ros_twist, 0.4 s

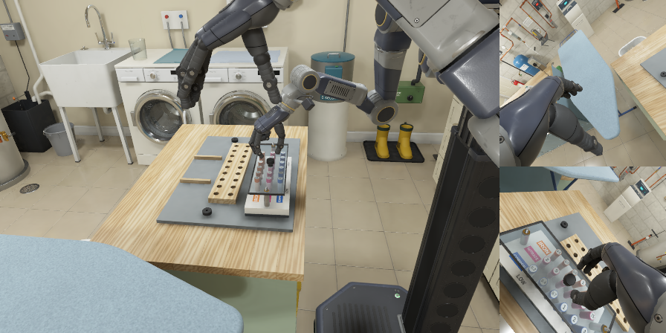R 422 -100 137, 0 1 -100, 93 38 0, 38, tips 15 20 124, 24 73 125, 6 74 126, -10 40 66, -22 39 59. L 420 362 471, 0 0 -100, -100 0 0, 96, tips 15 12 123, 21 -106 124, 4 -106 125, -13 -107 122, -28 -104 102. Base. Camera 321 816 627, 15 -85 -50, -99 -15 -5

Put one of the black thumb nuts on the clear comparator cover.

right_twist: {linear: {x: 0.111, y: -0.201, z: 0.016}, angular: {x: -0.01, y: 0.01, z: 0.08}}
right_gripper: {position: 0.038}
right_thumb: {thumb_x: 0.000, thumb_y: 0.000, thumb_z: 0.000}
right_index: {index_x: 0.000, index_y: 0.000, index_z: 0.000}
right_middle: {middle_x: 0.000, middle_y: 0.000, middle_z: 0.000}
right_ring: {ring_x: 0.000, ring_y: 0.000, ring_z: 0.000}
right_little: {little_x: 0.000, little_y: 0.000, little_z: 0.000}
left_twist: {linear: {x: 0.000, y: -0.001, z: 0.000}, angular: {x: 0.00, y: 0.00, z: 0.00}}
left_gripper: {position: 0.096}
left_thumb: {thumb_x: 0.000, thumb_y: 0.000, thumb_z: 0.000}
left_index: {index_x: 0.000, index_y: 0.000, index_z: 0.000}
left_middle: {middle_x: 0.000, middle_y: 0.000, middle_z: 0.000}
left_ring: {ring_x: 0.000, ring_y: 0.000, ring_z: 0.000}
left_little: {little_x: 0.000, little_y: 0.000, little_z: 0.000}
cmd_vel: {linear: {x: 0.000, y: 0.000}, angular: {z: 0.000}}
